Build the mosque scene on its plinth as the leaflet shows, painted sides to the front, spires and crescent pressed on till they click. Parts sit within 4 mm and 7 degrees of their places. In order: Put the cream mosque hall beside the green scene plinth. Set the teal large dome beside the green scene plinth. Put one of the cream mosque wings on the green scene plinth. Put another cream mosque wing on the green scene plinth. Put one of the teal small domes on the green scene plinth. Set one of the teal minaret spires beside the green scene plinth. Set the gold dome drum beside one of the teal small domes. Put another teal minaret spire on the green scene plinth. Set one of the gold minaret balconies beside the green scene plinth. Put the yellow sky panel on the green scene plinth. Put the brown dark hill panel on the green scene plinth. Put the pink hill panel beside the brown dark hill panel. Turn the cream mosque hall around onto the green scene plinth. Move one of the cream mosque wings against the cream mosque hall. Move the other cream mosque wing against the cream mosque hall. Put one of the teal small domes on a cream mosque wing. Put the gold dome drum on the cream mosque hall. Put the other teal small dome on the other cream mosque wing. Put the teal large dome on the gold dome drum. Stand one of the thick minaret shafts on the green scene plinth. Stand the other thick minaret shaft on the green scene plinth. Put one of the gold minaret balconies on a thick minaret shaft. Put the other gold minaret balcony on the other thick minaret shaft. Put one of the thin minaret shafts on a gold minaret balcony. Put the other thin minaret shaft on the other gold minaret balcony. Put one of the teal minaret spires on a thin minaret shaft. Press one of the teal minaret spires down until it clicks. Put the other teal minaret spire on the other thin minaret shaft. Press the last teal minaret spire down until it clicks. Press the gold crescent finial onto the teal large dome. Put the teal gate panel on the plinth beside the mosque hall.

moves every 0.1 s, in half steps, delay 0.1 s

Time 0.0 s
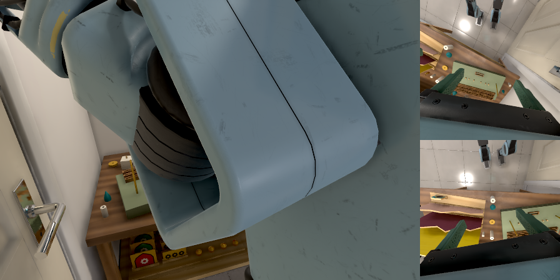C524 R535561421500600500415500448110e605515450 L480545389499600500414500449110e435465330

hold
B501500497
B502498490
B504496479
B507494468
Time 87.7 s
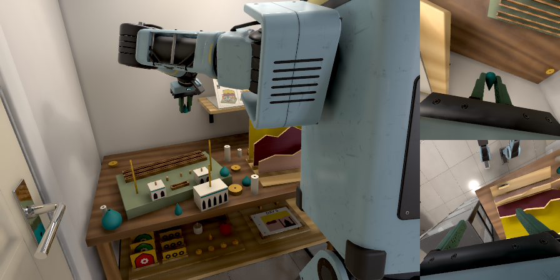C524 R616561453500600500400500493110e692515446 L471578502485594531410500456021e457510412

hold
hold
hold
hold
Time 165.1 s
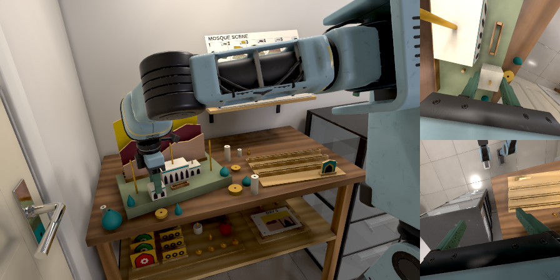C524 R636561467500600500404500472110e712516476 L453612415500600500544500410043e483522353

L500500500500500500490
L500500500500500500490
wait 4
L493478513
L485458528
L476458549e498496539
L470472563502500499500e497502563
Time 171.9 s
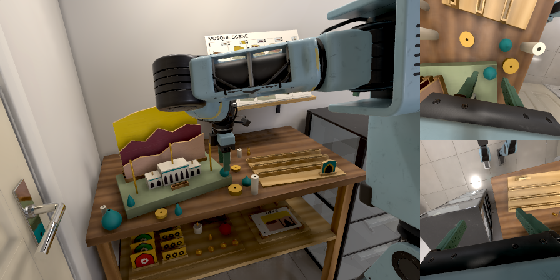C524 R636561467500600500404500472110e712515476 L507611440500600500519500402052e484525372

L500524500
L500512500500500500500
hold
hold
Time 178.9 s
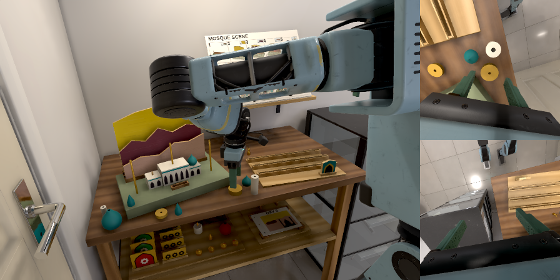C524 R636561467500600500404500472110e712515476 L515619427500600500469500405064e483526367

hold
hold
hold
L498512501
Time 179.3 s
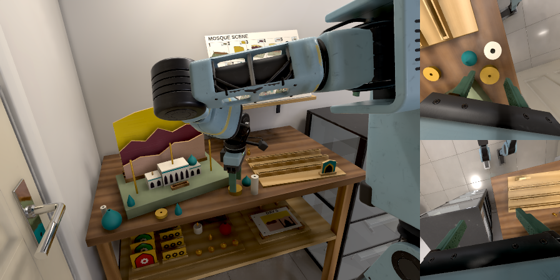C524 R636561467500600500404500472110e712515476 L515621427500600500468500405064e483527367

L497526504499500503500
L498528501
L500522500
L500514500
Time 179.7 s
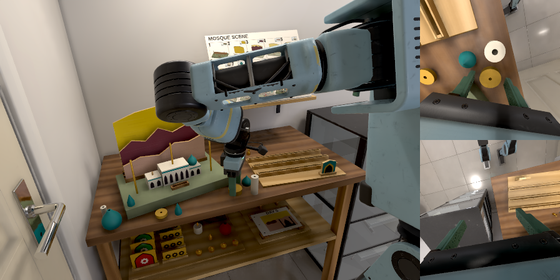C524 R636561467500600500404500472110e712515476 L515626427499600500468499405064e484529370

L500508500
L499504498
hold
hold
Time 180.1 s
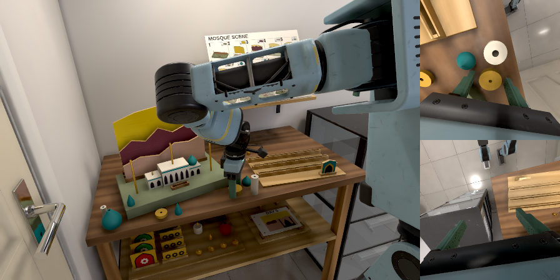C524 R636561467500600500404500472110e712515476 L515627427499600500468499405064e484529370

L500500500500500500460
L500500500500500500460
L500500500500500500460
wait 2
L500500500500500500460
L500500500500500500490
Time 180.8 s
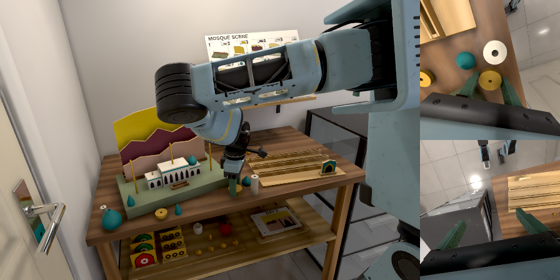C524 R636561467500600500404500472110e712515476 L515627427499600500468499405045e484529370

L500500500500500500490
L500500500500500500490
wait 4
L496470502500506500500
L490440503500510500500
L479418507502514499500
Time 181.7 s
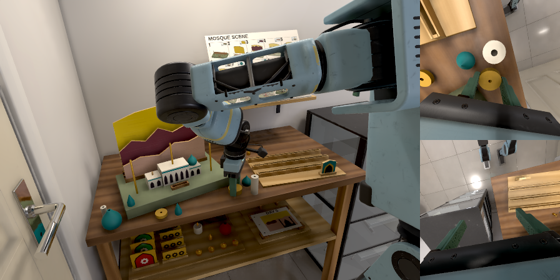C524 R636561467500600500404500472110e712515476 L514623427499600500465500406045e484527367

L470408507499518498500
L459406508499520498500
L449410511500520500500
L439418514500520500500
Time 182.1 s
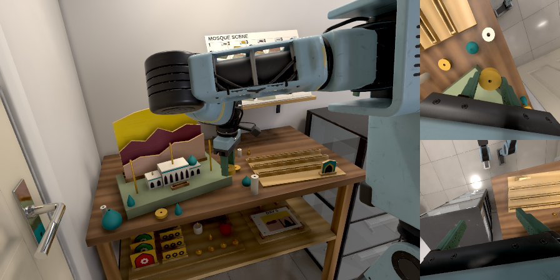C524 R636561467500600500404500472110e712515476 L507603429500600501453500412045e483521358

L430424517500520500500
L419434518500522500500
L413442519500522500500
L408450519500520500500
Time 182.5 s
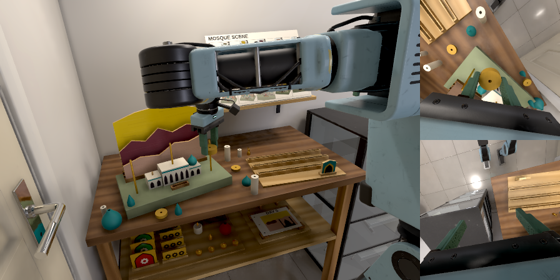C524 R636561467500600500404500472110e712515476 L493589432500600501441501419045e483518355

L406456520498520501500
L409468521498520501500
L415482520500518500500e499492528
L435506514501514502500
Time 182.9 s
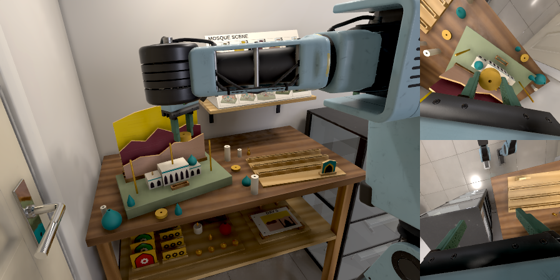C524 R636561467500600500404500472110e712515476 L471579436501600500429501430045e483516360

L461524507501510502500
L483522502
hold
hold
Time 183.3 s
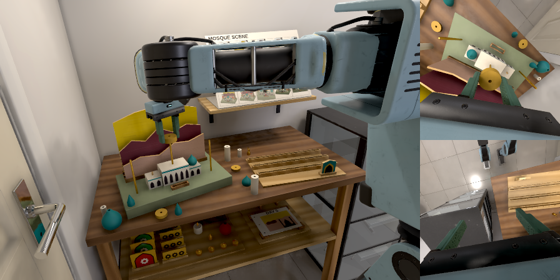C524 R636561467500600500404500472110e712516476 L463582438501600501425501434044e483517363

hold
hold
L499504498
L499506498
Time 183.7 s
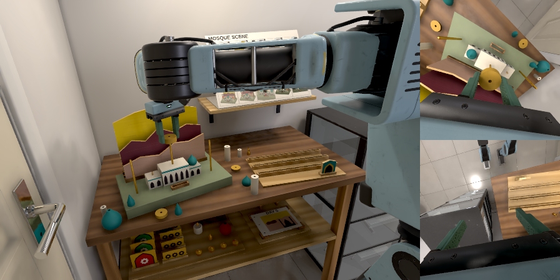C524 R636561467500600500404500472110e712516476 L463582438500600501425501434044e483517363

L500508500
L500508500
L500508500
L500508500
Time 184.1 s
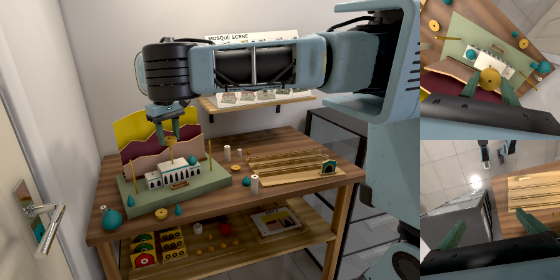C524 R636561467500600500404500472110e712516476 L463584438500600501425501434044e483517363

L502508499
L500506500
L500506500
L500506500
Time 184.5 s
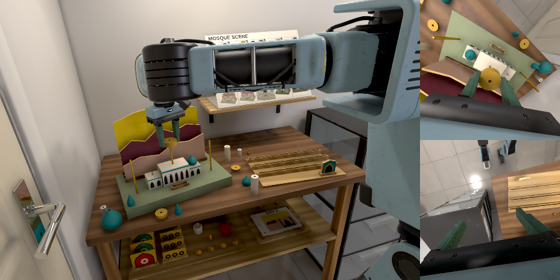C524 R636561467500600500404500472110e712516476 L463585438500600501425501434044e483518363

hold
hold
hold
L500526500
L500552500
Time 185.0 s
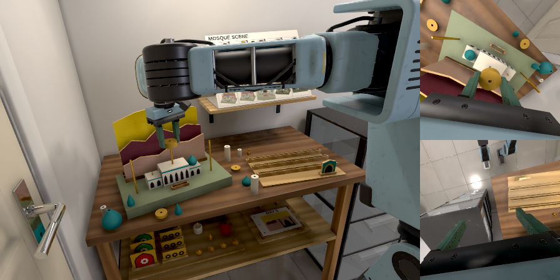C524 R636561467500600500404500472110e712515476 L463586438500600501425501434044e483518363

L500560500
L500556500
L500546500
L499536498
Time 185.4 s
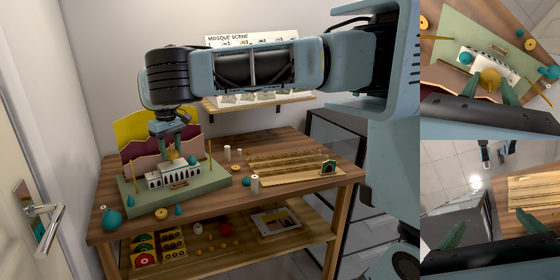C524 R636561467500600500404500472110e712516476 L463599438501600500425501434044e483521366

L500524500
L500514500
L500506500
hold
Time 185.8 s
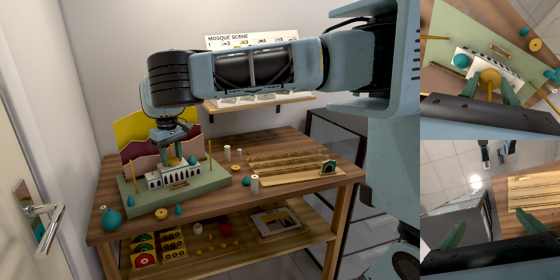C524 R636561467500600500404500472110e712515476 L463603438500600501425501434044e483522367

hold
L500500500
hold
hold
hold
L500500500500500500512
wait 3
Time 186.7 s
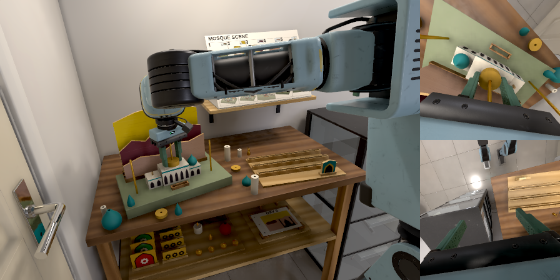C524 R636561467500600500404500472110e712516476 L463603438500600501425501434044e483522367

hold
hold
L500490500
L500466500
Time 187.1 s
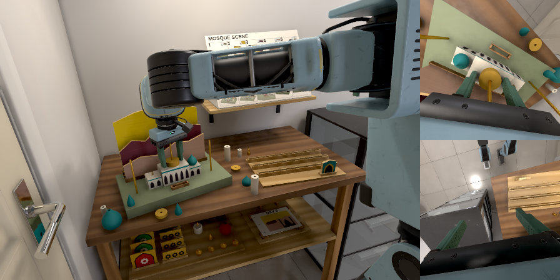C524 R636561467500600500404500472110e712516476 L463603438500600501425501434056e483522367

L500438500
L500414500
L502402499
L505398502500498500500
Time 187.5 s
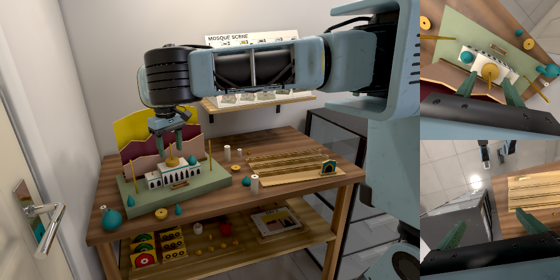C524 R636561467500600500404500472110e712516476 L463588438500600501425501434056e483518362

L518406500500494500500
L543426500499492498500
L566460501497492499500
L579508499498492501500
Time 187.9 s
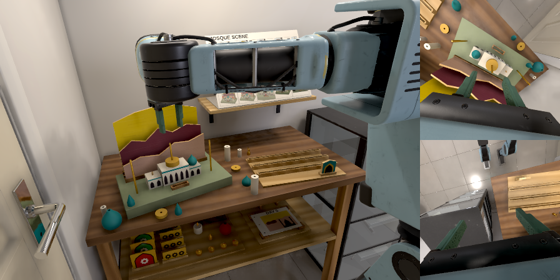C524 R636561467500600500404500472110e712516476 L470570438500600501428501431056e483516360

L583544499500492500500
L580564498499492498500
L577570500499492498500
L577572500500492500500e499506516
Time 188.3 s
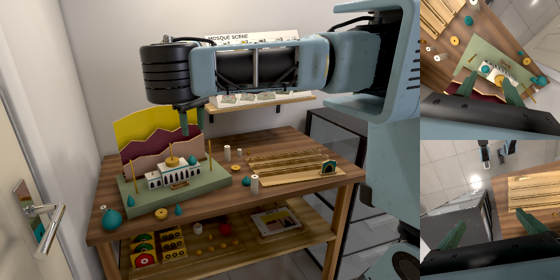C524 R636561467500600500404500472110e712516476 L487580437500600500432500427056e483518360

L576570498500492500500
L576568498500492500500
L576570498500492500500
L574572499500492500500
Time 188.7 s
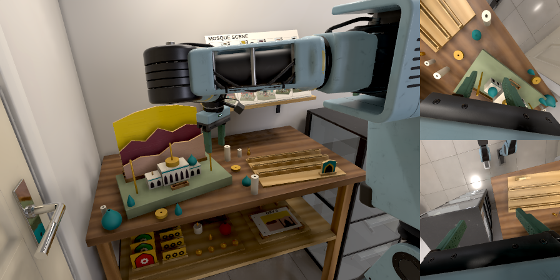C524 R636561467500600500404500472110e712516477 L502593437499600500436499423056e483520364

L573570498499492498496
L572566498500492500500
L563558499500492500500
L549546499
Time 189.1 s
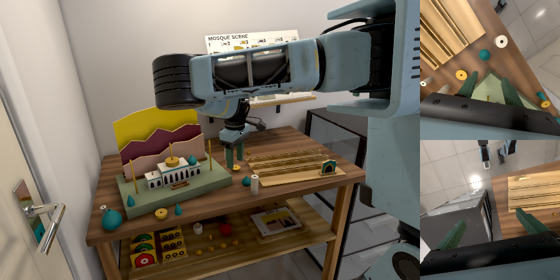C524 R636561467500600500404500472110e712516477 L520610437499600499442499419052e484527376

L533532498502496499500
L516516501
L504504500500500500500
hold
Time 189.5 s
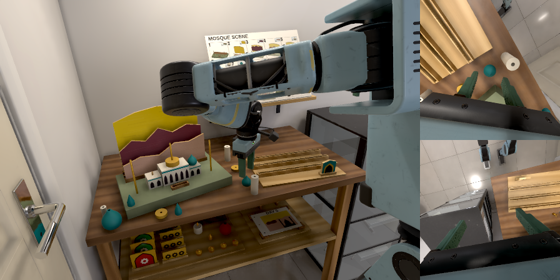C524 R636561467500600500404500472110e712516477 L526616437500600500444500417052e485529379

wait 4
L498500501
hold
hold
L499524498
L501548497
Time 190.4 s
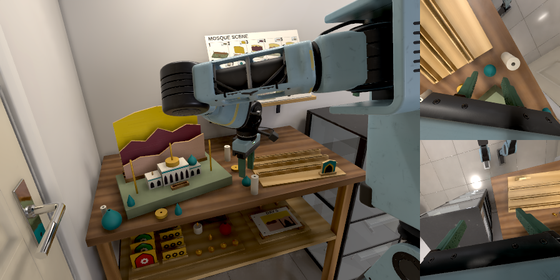C524 R636561467500600500404500472110e712516477 L526616437499600500443500418052e485529379

L502550499
L501538502
L500524500
L500512500
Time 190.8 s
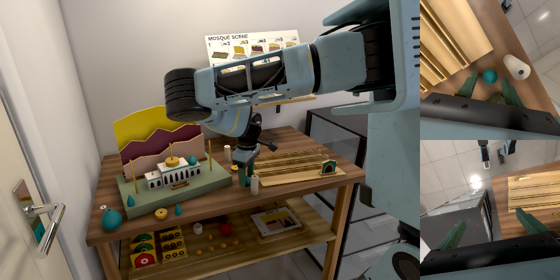C524 R636561467500600500404500472110e712516477 L526626437500600499443499418052e487534381

L500504500
hold
hold
L500500500500500500460
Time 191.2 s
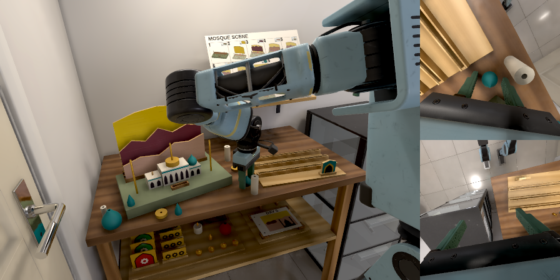C524 R636561467500600500404500472110e712516476 L526627437500600500443500418052e487534381

L500500500500500500460
L500500500500500500460
L500500500500500500467
hold
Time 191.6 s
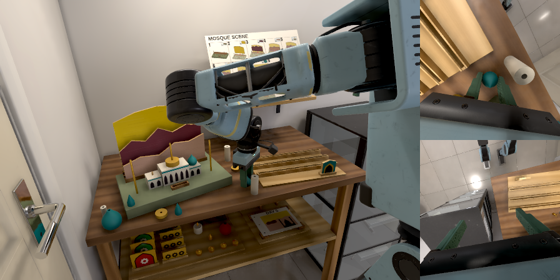C524 R636561467500600500404500472110e712516477 L526627437500600500443500418032e487534381

hold
L500472500500494500500e496482493
L497440499500488500500e492470484
L490416498502484499500e487462471
L483412493500482500500
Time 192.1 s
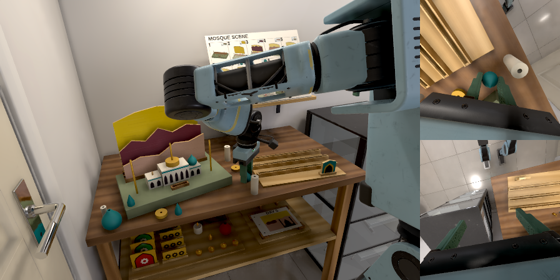C524 R636561467500600500404500472110e712515476 L525620437499600500447500415032e486530380

L464410492500480500500
L448418487499478498500
L429436481499478498500
L415454477498480501500
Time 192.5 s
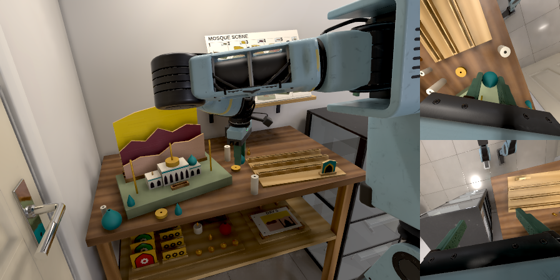C524 R636561467500600500404500472110e712516476 L516600434500600501462501407032e483522365

L407474474498480501500
L402488473500478500500
L399496472500478500500
L399498472501478502500
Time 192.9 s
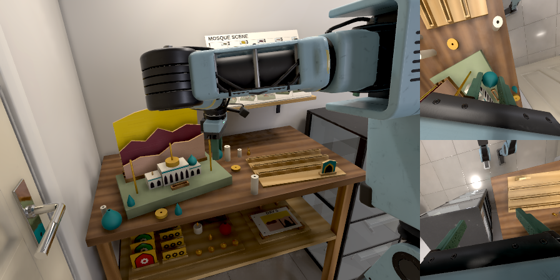C524 R636561467500600500404500472110e712516476 L496595429500600500477500403032e483519353

L402500473501478502500
L400500473500480500500
L400500473500480500500
L399502476499478503500
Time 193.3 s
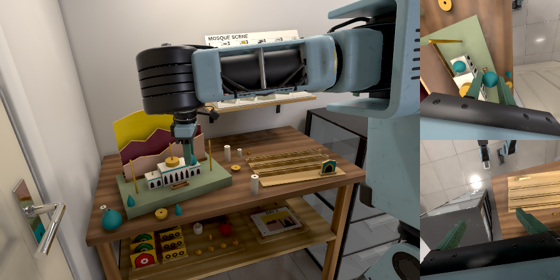C524 R636561467500600500404500472110e712516476 L474594423501600500493500400032e484519348

L399504485499478503500
L403508501500480500500
L424518531500480500500e495506559
L449526554501482502500
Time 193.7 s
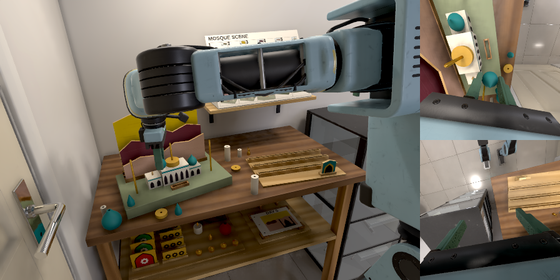C524 R636561467500600500404500472110e712516476 L455595420501600500507500400032e483519351

L471530552499486503500
L489538531498490501500
L497524515501494502500
hold
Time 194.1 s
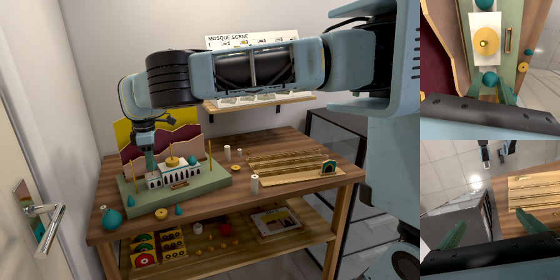C524 R636562467500600500404500472110e712516476 L448602430500600500518500402032e483522365

hold
hold
hold
hold
L500502500
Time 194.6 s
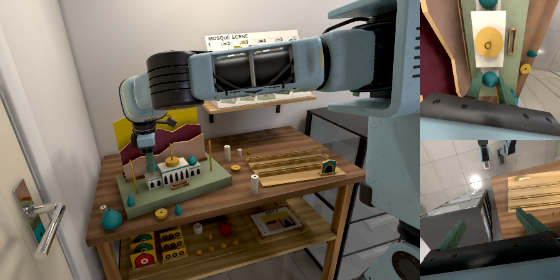C524 R636561467500600500404500472110e712515476 L447603430500600500519500402032e483522365

L501506502
L501508502
L500508500
L500508500
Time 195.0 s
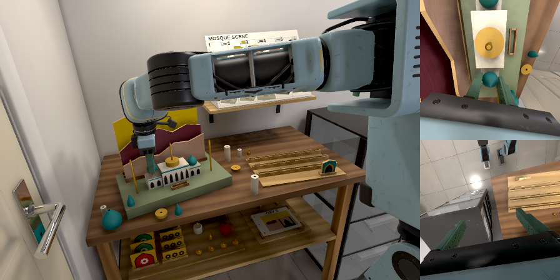C524 R636561467500600500404500472110e712515476 L448604430500600500519500402032e483523366

L500508500
L500508500
L500508500
L500508500
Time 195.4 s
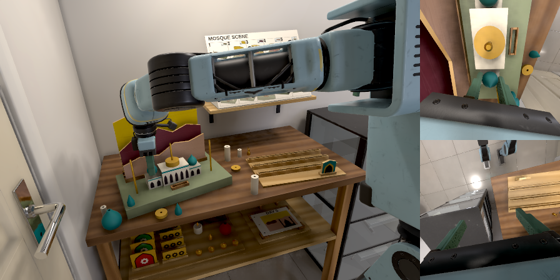C524 R636561467500600500404500472110e712515476 L448606430500600500519500402032e483523366

L500508500
L500508500
L500508500
L500506500
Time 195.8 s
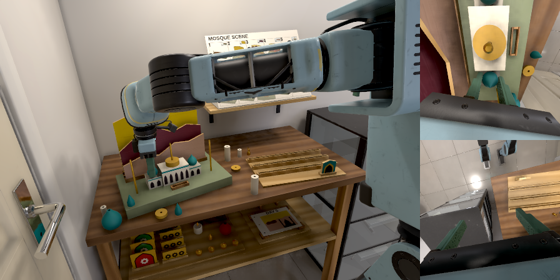C524 R636561467500600500404500472110e712515476 L448608430500600500519500402032e483524367

hold
hold
L500502500500500500513
hold
hold
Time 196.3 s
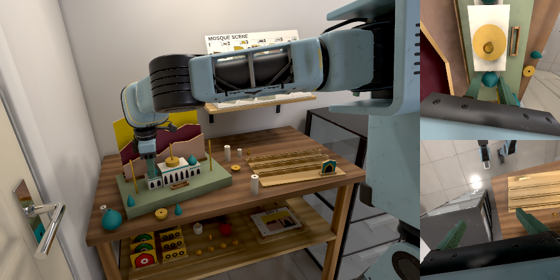C524 R636561467500600500404500472110e712516476 L447608430500600500519500402045e483524367

hold
L500486500
L500460500
L500432500
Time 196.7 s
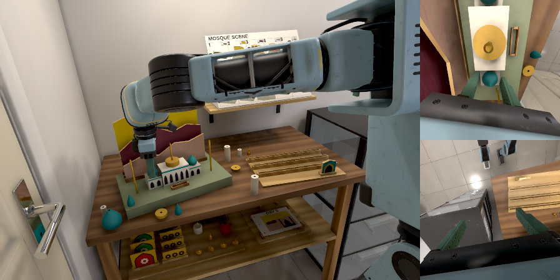C524 R636561467500600500404500472110e712515476 L448606430500600500519500402045e483524367

L500414500
L506418495
L514438484
L520474460
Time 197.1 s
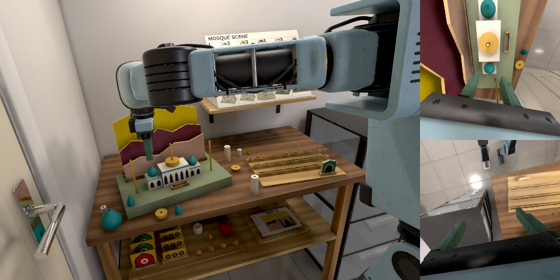C524 R636561467500600500404500472110e712515476 L448589429499600501519501402045e483519362

L522514434
L515540417
L503550415
L482550423
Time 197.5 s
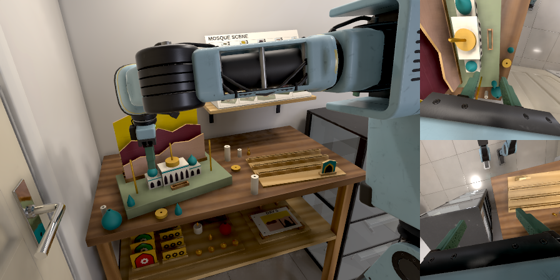C524 R636561467500600500404500472110e712515476 L452594413499600500519500402045e484518345

L457550435
L437548445499502498531
L425544456
L419540466500500500500
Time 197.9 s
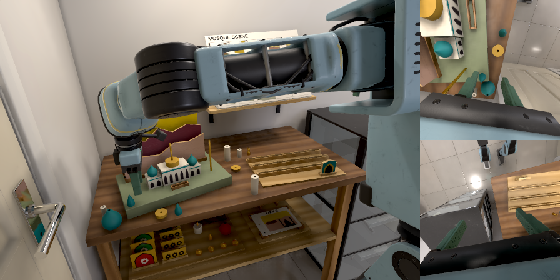C524 R636561467500600500404500472110e712515476 L440605400501600500518500402065e484519345

L420534472
L430528478
L444522484
L464514492
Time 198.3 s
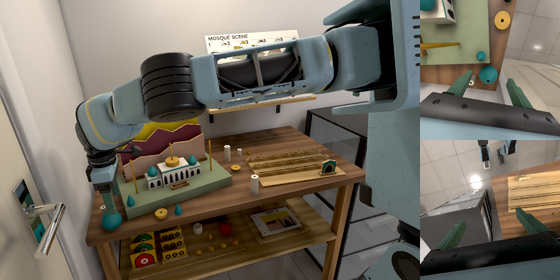C524 R636561467500600500404500472110e712515476 L425611395501600500519500402076e483524356

L485504497e499502519
hold
L500498500501500502500
hold
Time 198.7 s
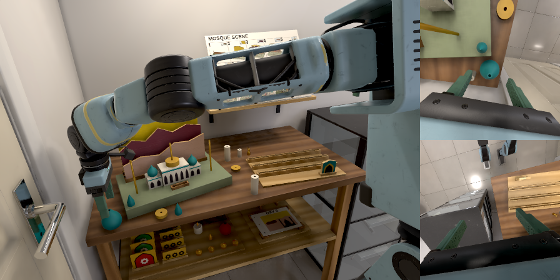C524 R636561467500600500404500472110e712516476 L423612395500600500519500402076e483524358

hold
L498524501
L496544502
L496552502
